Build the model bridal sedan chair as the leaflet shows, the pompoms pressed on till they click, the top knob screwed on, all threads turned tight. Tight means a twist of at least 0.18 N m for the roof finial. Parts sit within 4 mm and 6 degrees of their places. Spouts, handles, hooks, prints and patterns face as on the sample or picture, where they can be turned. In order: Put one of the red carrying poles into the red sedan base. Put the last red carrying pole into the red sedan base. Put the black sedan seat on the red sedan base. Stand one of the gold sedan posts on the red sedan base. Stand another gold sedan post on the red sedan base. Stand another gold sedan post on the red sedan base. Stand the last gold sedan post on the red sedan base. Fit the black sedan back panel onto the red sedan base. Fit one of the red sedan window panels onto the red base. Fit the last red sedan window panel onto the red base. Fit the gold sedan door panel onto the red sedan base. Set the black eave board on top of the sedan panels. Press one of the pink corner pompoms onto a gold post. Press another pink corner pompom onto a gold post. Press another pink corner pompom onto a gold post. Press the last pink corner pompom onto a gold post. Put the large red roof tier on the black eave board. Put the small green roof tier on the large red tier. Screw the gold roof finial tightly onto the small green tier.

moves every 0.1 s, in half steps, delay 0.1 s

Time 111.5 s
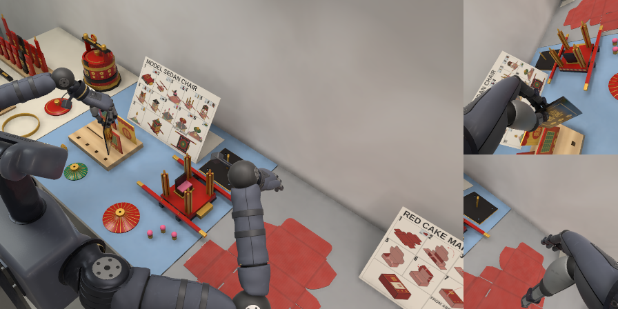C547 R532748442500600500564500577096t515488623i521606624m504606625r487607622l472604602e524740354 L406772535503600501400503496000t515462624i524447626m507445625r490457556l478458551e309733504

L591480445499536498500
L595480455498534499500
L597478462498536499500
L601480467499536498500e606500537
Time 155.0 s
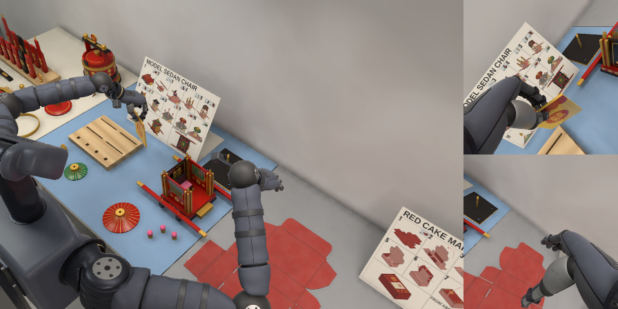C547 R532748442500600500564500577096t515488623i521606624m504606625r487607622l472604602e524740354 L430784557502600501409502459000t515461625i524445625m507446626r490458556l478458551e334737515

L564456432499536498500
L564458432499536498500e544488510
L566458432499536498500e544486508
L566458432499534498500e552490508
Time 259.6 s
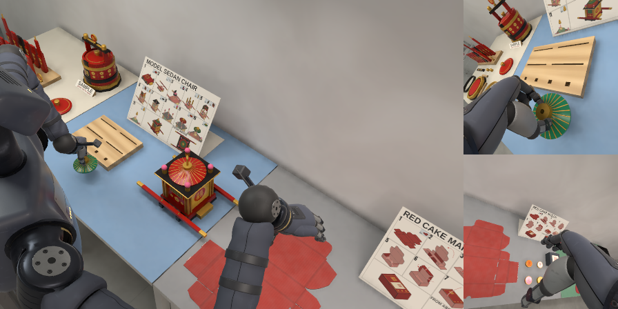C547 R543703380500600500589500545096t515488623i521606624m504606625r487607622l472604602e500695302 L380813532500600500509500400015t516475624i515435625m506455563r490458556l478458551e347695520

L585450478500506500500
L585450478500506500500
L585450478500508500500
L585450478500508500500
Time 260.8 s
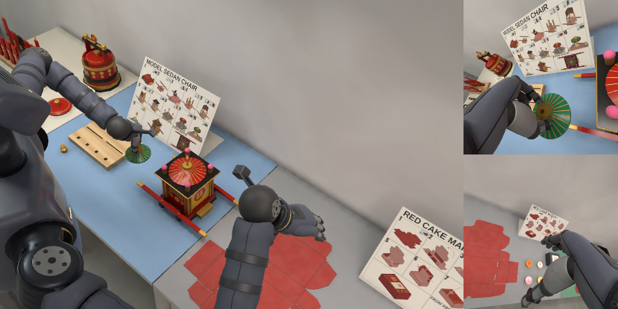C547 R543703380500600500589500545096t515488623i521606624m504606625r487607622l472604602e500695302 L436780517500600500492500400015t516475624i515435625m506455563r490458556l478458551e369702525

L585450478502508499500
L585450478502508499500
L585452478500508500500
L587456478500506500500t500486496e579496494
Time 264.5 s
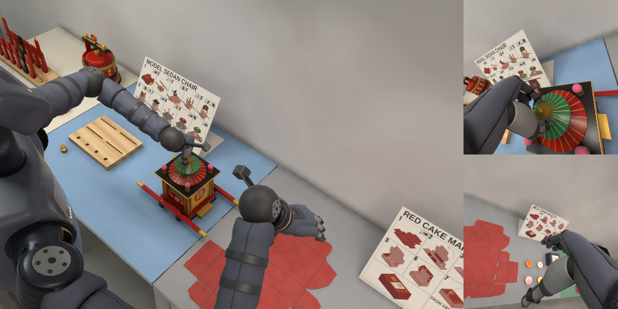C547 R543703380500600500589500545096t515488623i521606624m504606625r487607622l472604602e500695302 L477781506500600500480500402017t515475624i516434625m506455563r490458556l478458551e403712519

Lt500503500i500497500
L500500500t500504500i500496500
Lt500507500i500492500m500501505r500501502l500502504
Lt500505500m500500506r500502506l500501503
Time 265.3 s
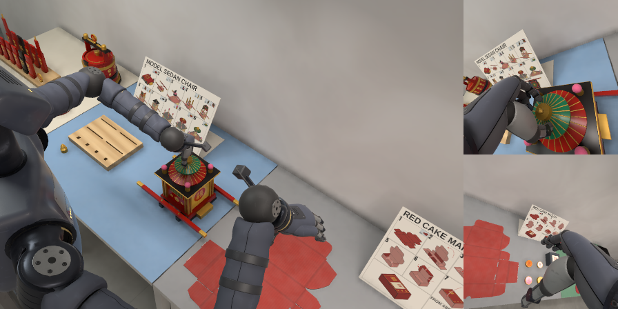C547 R543703380500600500589500545096t515488623i521606624m504606625r487607622l472604602e500695302 L477780506500600500480500402030t515484624i515422625m506456571r490459562l479461557e403711519

L463466515502492499500r500500502
L430486530500486500500m500500501r500500502l501500501
L411506539498484501500l501500501e425482523
L406524543500484500500
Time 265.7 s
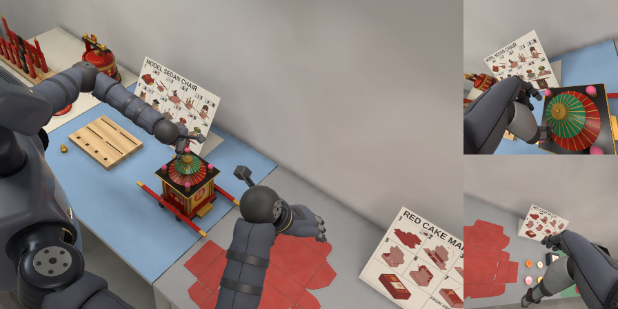C547 R543703380500600500589500545096t515488623i521606624m504606625r487607622l472604602e500695302 L467775511500600501487501401034t515487624i515420625m506456574r490459565l479461559e392708523

L406532543500484500500r500501501
L408532541500482500500
L409532538500482500500
L409532538500484500500
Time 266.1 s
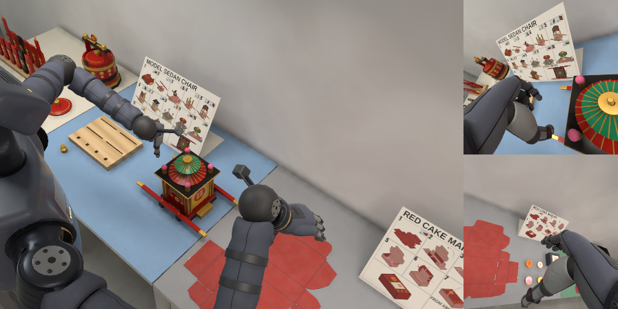C547 R543703380500600500589500545096t515488623i521606624m504606625r487607622l472604602e500695302 L446782520501600501500501400034t515487624i515420625m506456574r490460566l479461559e375705524

L406532541500484500500
L406532541501482502500
L406534541501482502500
L408534541500482500500
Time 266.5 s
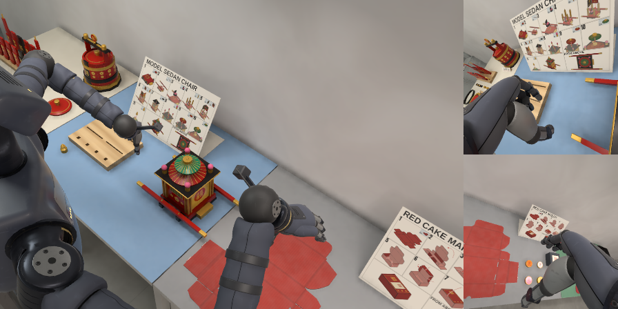C547 R542703380500600500589500545096t515488623i521606624m504606625r487607622l472604602e500695302 L426789528500600501513501401034t515487624i515420625m506456574r490460566l479461559e360701523

L408532541500484500500
L408530541500484500500
L408532541500482500500
L406532541500482500500
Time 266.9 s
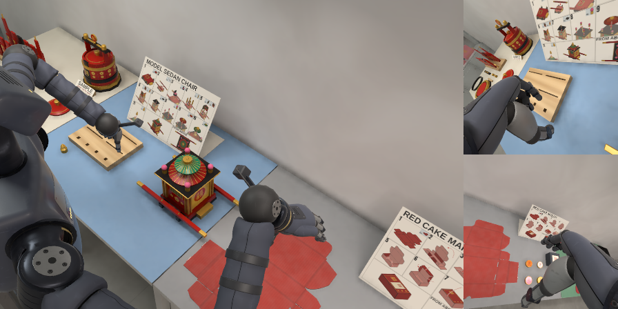C547 R543703380500600500589500545096t515488623i521606624m504606625r487607622l472604602e500695302 L405796537500600501526501403034t515487624i515420625m506456574r490460566l479461559e350695521

L408532541500484500500
L408532541500484500500
L407532539500482500500
L408530541500482500500
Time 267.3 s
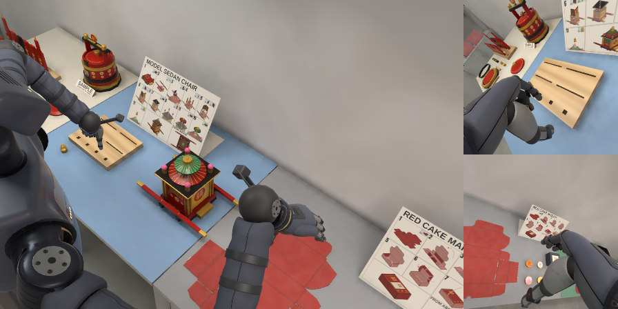C547 R543703380500600500589500545096t515488623i521606624m504606625r487607622l472604602e500695302 L384803546501600501538500408034t515487624i515420625m506456574r490460566l479461559e345691520

L408532541501484502500
L408532541501484502500
L408532541500482500500
L408532541500482500500
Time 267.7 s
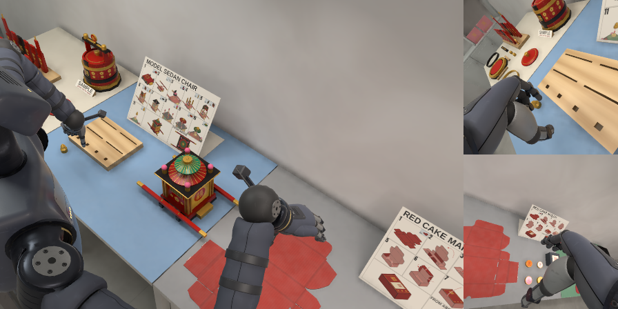C547 R543703380500600500589500545096t515488623i521606624m504606625r487607622l472604602e500695302 L364811555500600501550500413034t515487624i515420625m506456574r490460566l479461559e344691519

L411538538500484500500
L420542533500484500500
L442542524501488502500
L466538514501492502500e524534504
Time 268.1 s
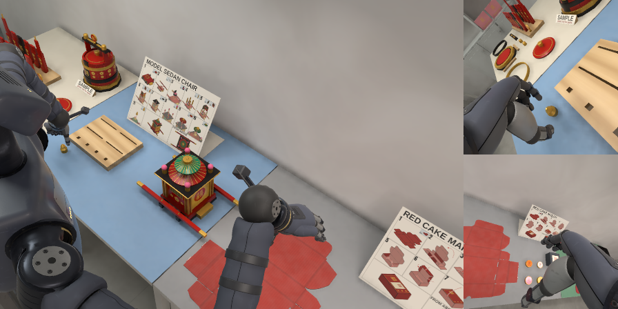C547 R542703380500600500589500545096t515488623i521606624m504606625r487607622l472604602e500695302 L345819563500600500560500420034t515487624i515420625m506456574r490460566l479461559e346698519

L487524506
hold
hold
hold
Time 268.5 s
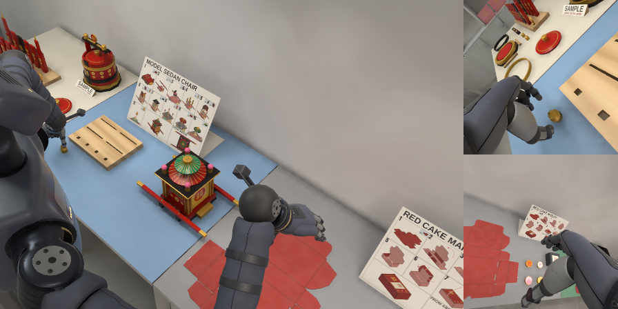C547 R543703380500600500589500545096t515488623i521606624m504606625r487607622l472604602e500695302 L342824564500600500562500422034t515487624i515420625m506456574r490460566l479461559e349701520

L500516500t501496500i500504500
L500536500t501495500i500505500
L500546500t500495500i500505500
L500546500t500496500i500505500
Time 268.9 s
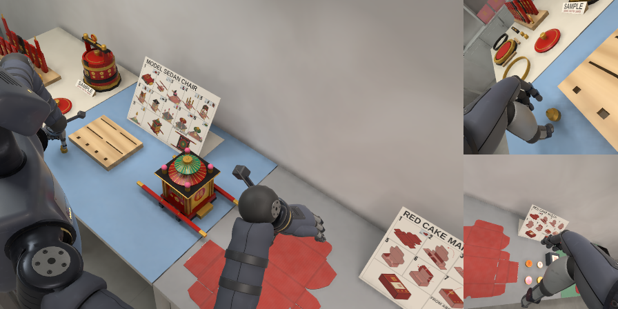C547 R542703380500600500589500545096t515488623i521606624m504606625r487607622l472604602e500695302 L342829564500600500562500422029t515483624i515424625m506456574r490460566l479461559e352707520

L500538500t500497500i500505500
L499526498t500497500i500505500
L499512498500500500500t500497500i500505500
Lt500497501i500505500
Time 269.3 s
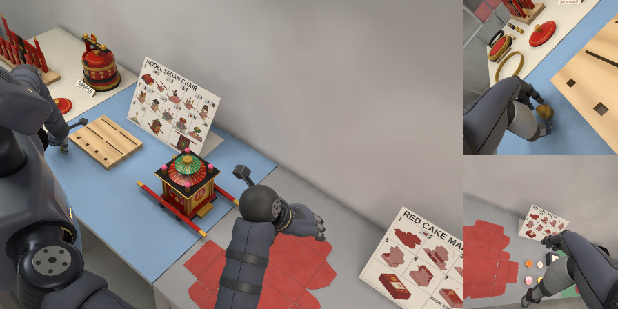C547 R543703380500600500589500545096t515488623i521606624m504606625r487607622l472604602e500695302 L342836564500600500562500422022t515479624i515429626m506456574r490460566l479461559e355713518

Lt500497501i500505500
Lt500496500i500505500
Lt500494500i500506500
Lt500494500i500504500
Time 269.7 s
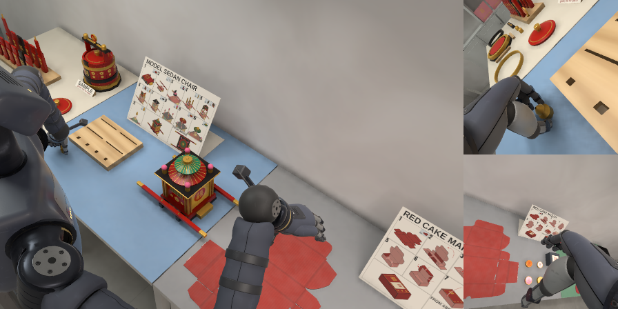C547 R543703380500600500589500545096t515488623i521606624m504606625r487607622l472604602e500695302 L342836564500600500562500422015t515476625i516435626m506456574r490460566l479461559e355713518

Lt500496499i500505499
Lt500490497i501511496m500500497r500500498l500500498
Lt501484495i502516494r500500497
Lm500500497r500500497l501500497
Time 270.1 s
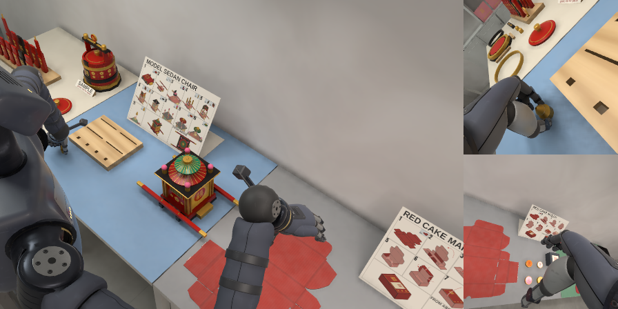C547 R543703380500600500589500545096t515488623i521606624m504606625r487607622l472604602e500695302 L342836564500600500562500422013t515474625i515437625m506456573r490460565l479461558e355713518

Lt501489497i502509497m500500497r500500497
Lt501494499i501506499m500500497r500500497l501499498
Lm500500497r500500497l500500498
Lm500500497r500500497l500500498
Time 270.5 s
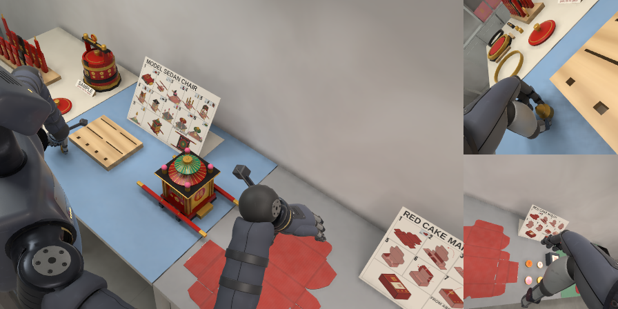C547 R543703380500600500589500545096t515488623i521606624m504606625r487607622l472604602e500695302 L342836564500600500562500422013t515474624i515436626m506456569r490460561l479460555e355713518

Li501507498m500500497r500499498l500500498
hold
hold
Lt500492498m500500499r500499499l500499499
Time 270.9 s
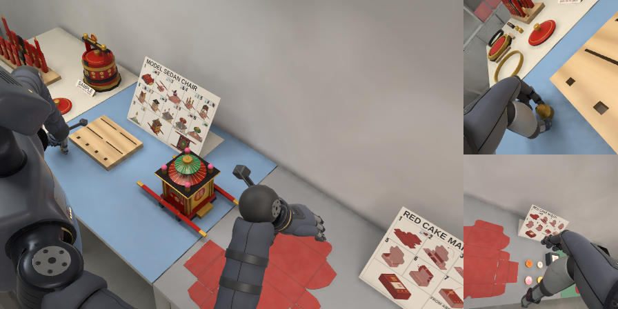C547 R543703380500600500589500545096t515488623i521606624m504606625r487607622l472604602e500695302 L342836564500600500562500422014t515475625i516437625m506456566r490459559l479460553e355713518

hold
hold
L506474498
L517450493
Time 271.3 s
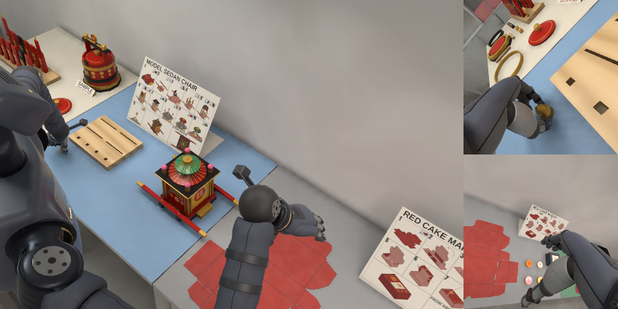C547 R543703380500600500589500545096t515488623i521606624m504606625r487607622l472604602e500695302 L342836564500600500562500422013t515474624i516437626m506456565r490458558l478459552e354711519

L543440482500502500500r500499499
L569442470
L583448464500504500500t501491498i501509497m500499499l500499499
L589456461t501489498i501511497m500499498
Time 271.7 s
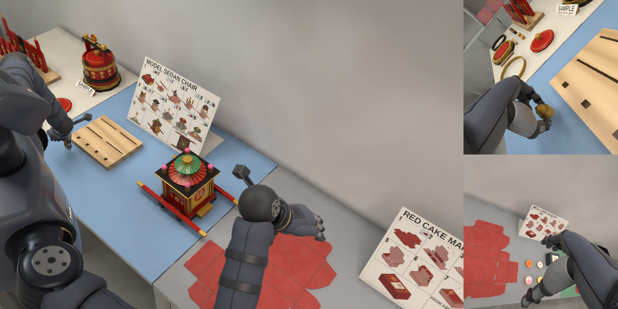C547 R542703380500600500589500545096t515488623i521606624m504606625r487607622l472604602e500695302 L353823560500600501561501421013t515474624i515437625m506456565r490458557l478459552e349700520

L591458460499504498500t502487497i502512496r499499499
L591458462t501486497i502513496
L589460462500502500500t501485496i502515495
L589460461500504500500
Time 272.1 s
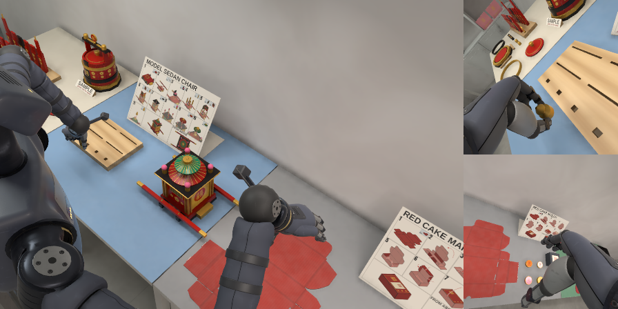C547 R543703380500600500589500545096t515488623i521606624m504606625r487607622l472604602e500695302 L373813551500600501559500419013t515474624i515437625m506455563r490457556l478458551e349697521

L591460460
L591460460498504501500e527504509
L591460460
L591458462500502500500
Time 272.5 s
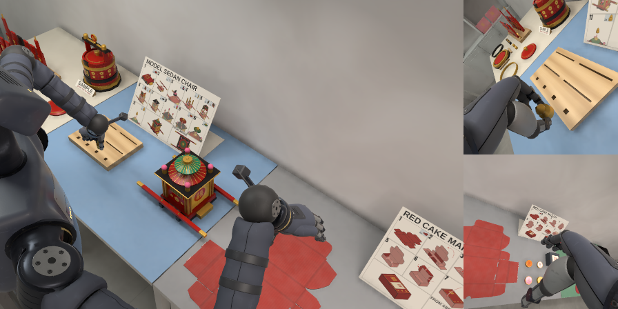C547 R543703380500600500589500545096t515488623i521606624m504606625r487607622l472604602e500695302 L393804542500600500557500418013t515473624i515437625m506455563r489457556l478458551e355698522

L589460461500504500500
L589458461
L589458461500502500500
L591458462500504500500
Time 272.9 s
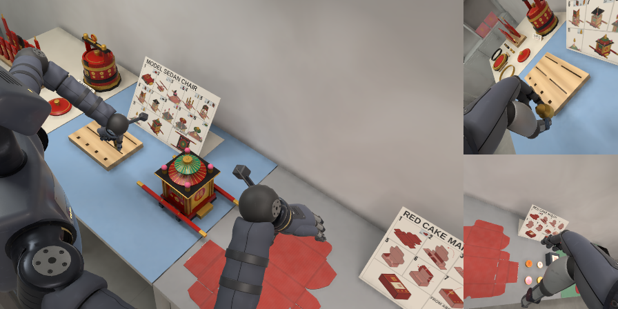C547 R543703380500600500589500545096t515488623i521606624m504606625r487607622l472604602e500695302 L413795534500600500555501417013t515473624i515437625m506455563r489457556l478458551e364702524

L591460462500504500500
L591460460
L591458460500502500500e575510500
L591458460500504500500
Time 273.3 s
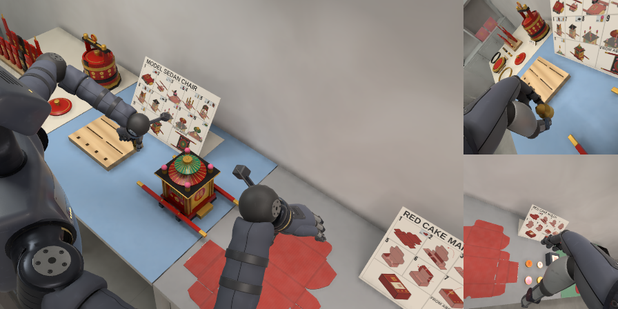C547 R543703380500600500589500545096t515488623i521606624m504606625r487607622l472604602e500695302 L433786525499600500553501415013t515473624i515437625m506455563r489457556l478458551e380706524

L589458461500504500500
L589458461500504500500
L589458462
L589460462499502498500
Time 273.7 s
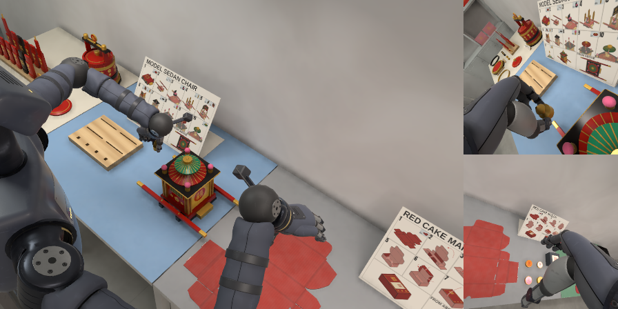C547 R543703380500600500589500545096t515488623i521606624m504606625r487607622l472604602e500695302 L453776517499600501551501414013t515473624i515437625m506455563r489457556l478458551e397708522

L589464461499504498500e584494474
L585472462500504500500e586482472
L567492471e568482475
L545510481502502499500
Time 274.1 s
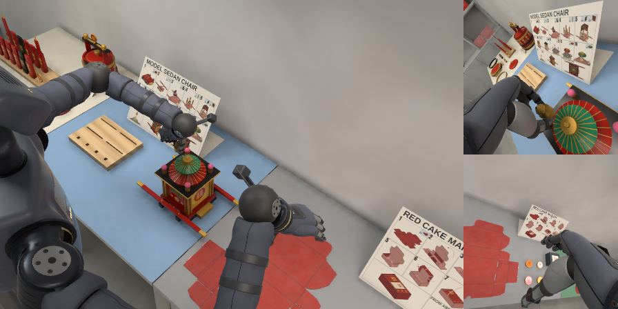C547 R543703380500600500589500545096t515488623i521606624m504606625r487607622l472604602e500695302 L472770509499600501549501413013t515473624i515437625m506455563r489457556l478458551e415705516

L520512490
Lt501490497i502510497r500500499l500500499
Lt500494499i501506499
Lr500500501l501500500
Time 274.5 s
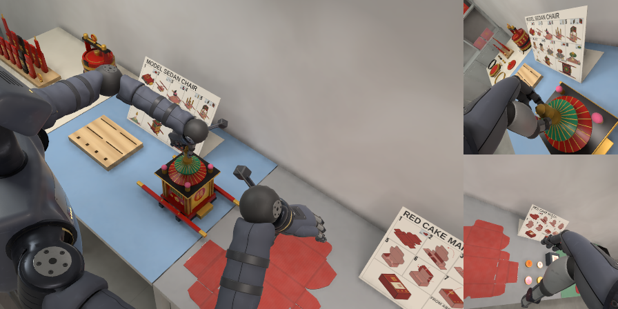C547 R543703380500600500589500545096t515488623i521606624m504606625r487607622l472604602e500695302 L476772507499600501548502413013t515474624i515437625m506455563r490457556l478458551e418706514

Lm500500501
L499502496i501507498l501500501
L498506494
L499510496
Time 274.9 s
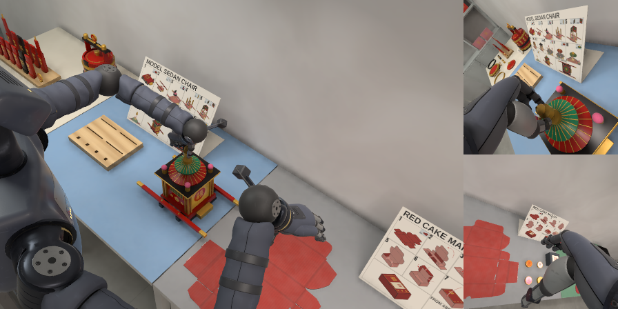C547 R543703380500600500589500545096t515488623i521606624m504606625r487607622l472604602e500695302 L476772507500600501548501413014t515474624i515437626m507455564r490457557l478458552e417706514

L499510498
L498510499
L500510500
L500510500
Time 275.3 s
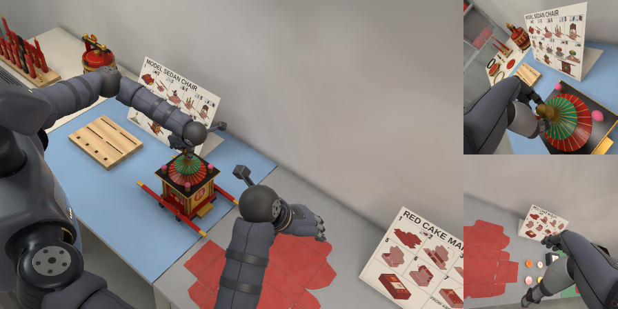C547 R543703380500600500589500545096t515488623i521606624m504606625r487607622l472604602e500695302 L476774506500600501548501413014t515474624i515437625m507455564r490457557l478458552e418708514

L500510500
hold
hold
Lt501491498i501508498
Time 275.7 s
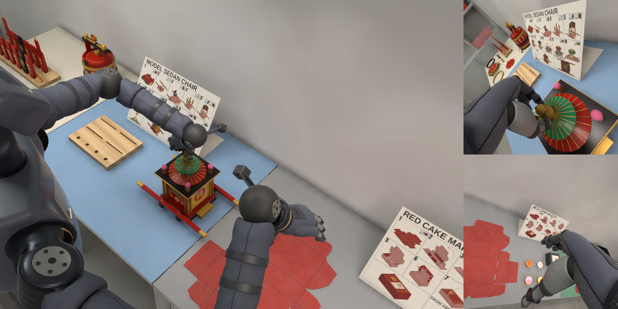C547 R543703380500600500589500545096t515488623i521606624m504606625r487607622l472604602e500695302 L476776506500600501548501413014t515474624i515437625m507455564r490457557l478458552e418708513

Lt501493498i501506498r500500499
L500502500498508501500t501492498i501508498
L500502500498542501500t501491498i501509497m500500499
L500502500500580500500t501493499i501508498e457472531
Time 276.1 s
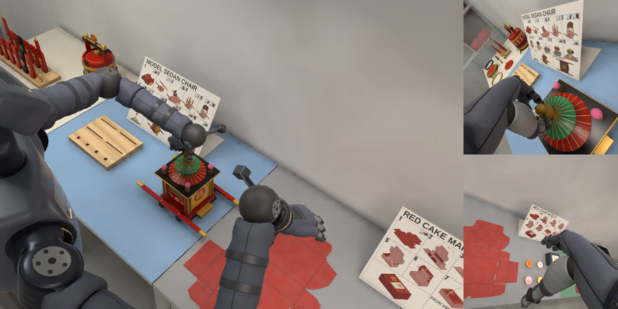C547 R543703380500600500589500545096t515488623i521606624m504606625r487607622l472604602e500695302 L476776506500600501536501407013t515474624i515437625m507455564r490457557l478458552e416707515

L498502501500600500500t501491498i502509497l500500499
L498502501500604500500t501490498i502511497
L498502501498602501500t500489497i502512496e422466534
L499502498498602501500t500487497i502513496
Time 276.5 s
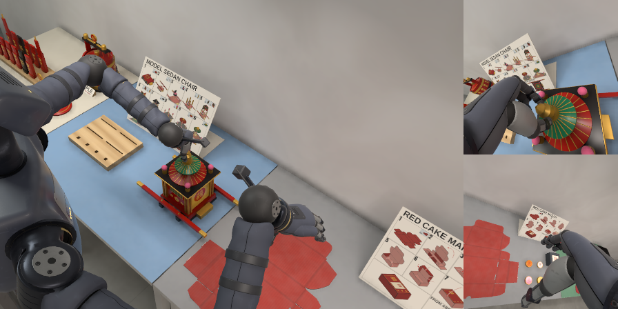C547 R542703380500600500589500545096t515488623i521606624m504606625r487607622l472604602e500695302 L476776507500600501462501408012t517473624i515437625m507455563r490457556l478458551e401700522

L499502498500602500500i502514496
L499500498500602500500e428474516
L498502499498598501500t499488497
L498502499498592501500e465464508
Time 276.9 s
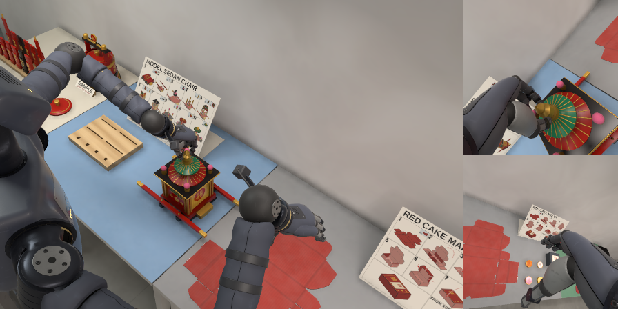C547 R543703380500600500589500545096t515488623i521606624m504606625r487607622l472604602e500694302 L476776507499600501409500460012t516472624i515436625m507455563r490457556l478458551e386694526

L498502499498572499500
L498502499498550499500
L498502499498538501500e513468501
L498502499499536502500
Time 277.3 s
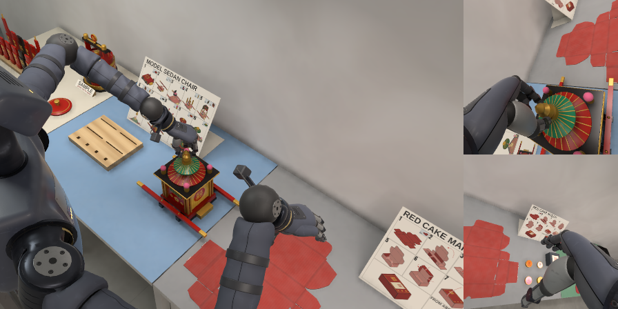C547 R543703380500600500589500545096t515488623i521606624m504606625r487607622l472604602e500695302 L476776506501600500400501503011t515472624i515436625m507455563r490457556l478458551e385687527

L496502499499534502500
Re500502500 L496502501499534502500e516484498
L498502501501536502500
Re499500498 L498502499500538500500e490534501
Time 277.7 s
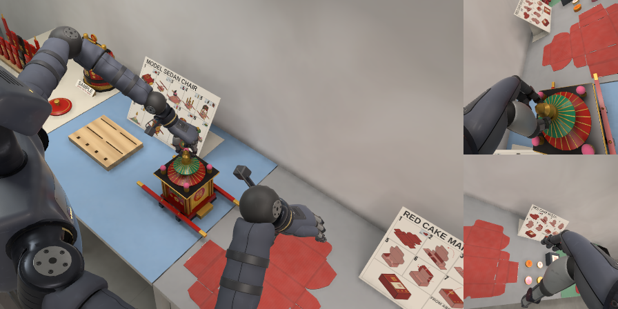C547 R543703380500600500589500545096t515488623i521606624m504606625r487607622l472604602e500695302 L476776506500600501404500529011t515472624i515436625m507455563r490457556l478458551e389684526

L496502499498538501500
L496502501499540502500e489548499
L496502499499540502500
L496502499501558502500e510552493
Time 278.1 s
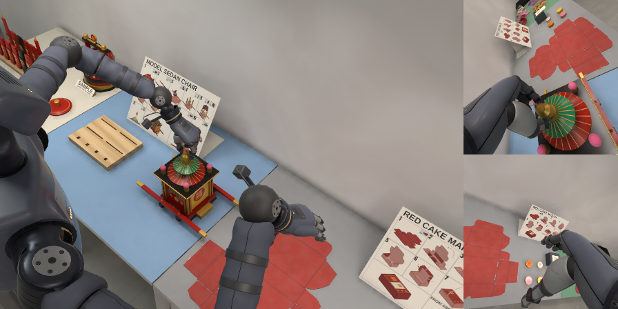C547 R543703380500600500589500545096t515488623i521606624m504606625r487607622l472604602e500695302 L476776506501600500417500556012t515472624i515436625m507455563r490457556l478458551e387693526

L496502499501584502500
L496504499499600502500
L498502501499604502500e589520475
L498502501501602502500
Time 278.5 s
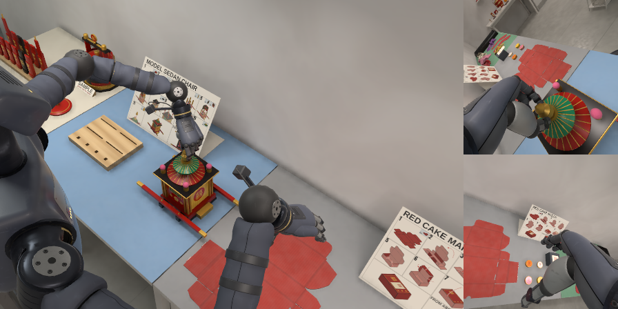C547 R543703380500600500589500545096t515488623i521606624m504606625r487607622l472604602e500695302 L476776506500600500472500596011t514472624i515436625m507455563r490457556l478458551e400701523

L498502501501602502500
L496502501501604502500e594502457
L496502501501604502500e587490455
L499502502502602501500
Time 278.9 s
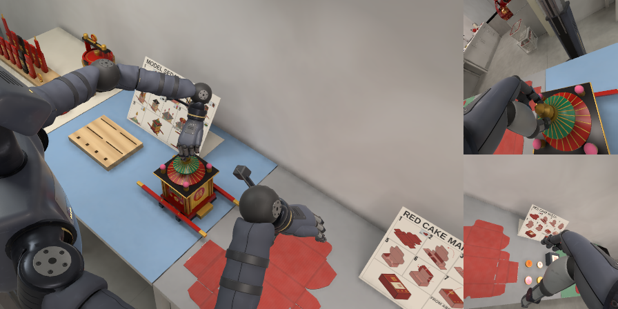C547 R543703380500600500589500545096t515488623i521606624m504606625r487607622l472604602e500695302 L476776506500600499547501588012t514472624i515437625m507455563r490457556l478458551e419702514

L499502504502602501500t503488497e561488460
L499500504502572501500
L499500502502530501500
Lt501491498i502511497
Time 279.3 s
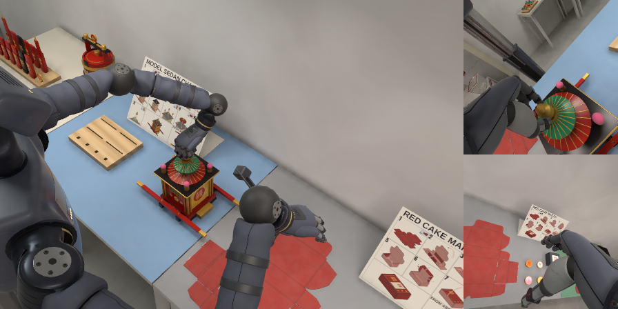C547 R543703380500600500589500545096t515488623i521606624m504606625r487607622l472604602e500695302 L476776506499600500585501553012t515473624i515437625m507455563r490457556l478458551e428700509

L497500503500500500500
hold
L499502502500490500500t501495499i501505499
L501500502502476499500t501500500i500499500
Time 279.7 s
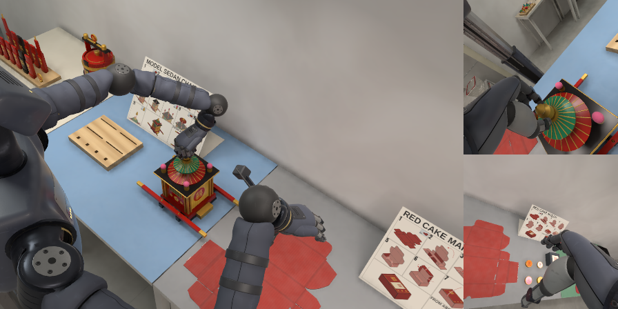C547 R543703380500600500589500545096t515488623i521606624m504606625r487607622l472604602e500695302 L476776506499600500583501555013t515474624i515437625m507455563r490457556l478458551e428701509

L499500502502446499500t501501500i500498500
L499502502500414500500t501502500i500497500e452504530
L497502505499396498500t501502500
L499500502499390498500i500498500
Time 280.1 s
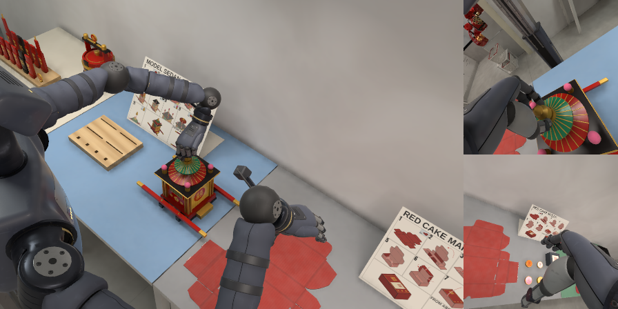C547 R543703380500600500589500545096t515488623i521606624m504606625r487607622l472604602e500695302 L476777506499600500541500591017t515476624i515434625m507455563r490457556l478458551e418702515

L500498500499388498500t501500500i499497500m500501505r500501502l500502504e405494547
L499496498499388498500t500499500
L501496498499390498500i500499500m500501505
L502498499499390498500r500500502l501500502e406476526
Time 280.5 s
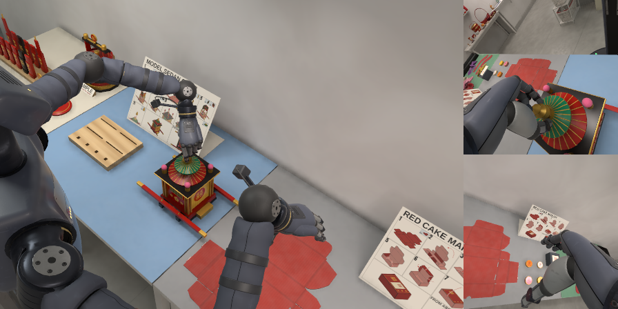C547 R543703380500600500589500545096t515488623i521606624m504606625r487607622l472604602e500695302 L476776506499600500461499592018t515476624i515431626m507456567r490458558l478460554e397700524

L500498500499404498500m500500503l501500501
L500498500499424498500r500500502e453466511
L500500500499434498500r500501501
L500500500499440498500r500501501
